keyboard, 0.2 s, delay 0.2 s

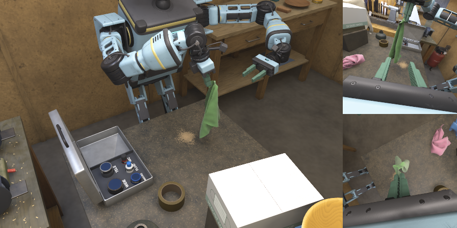R 137 594 888, 28 95 11, 32 1 -95, 2. L 340 658 1030, -79 26 -56, -57 0 82, 44. Base. Camera 930, 0 65 76, 100 0 0

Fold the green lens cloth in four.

R> d3 e6 L> a10 f9 s1 q3
